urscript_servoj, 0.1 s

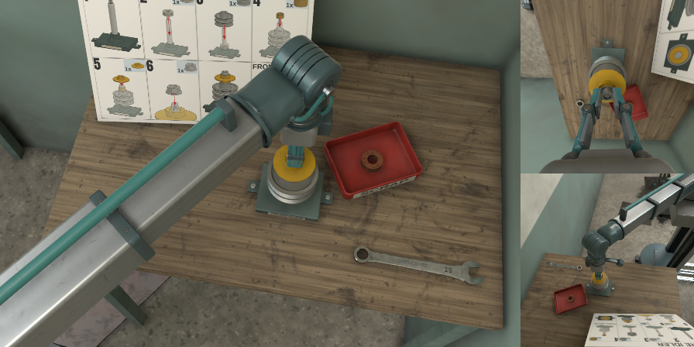R joints -53 94 171 171 0 -94 -132, 536 635 172, 0 0 -100, -8 100 0, 18. Torso joints 654. Base. Camera 548 203 1008, -7 42 -91, 99 17 0
servoj([-0.9176, 1.6407, 0.171, 0.171, -0.0003, -1.6407, -2.3050])
rq_move(206)
set_torso([0.654])
set_base([0.000, 0.000, 0.0000])

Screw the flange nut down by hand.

servoj([-0.9176, 1.6406, 0.171, 0.171, -0.0002, -1.6407, -2.2044])
rq_move(219)
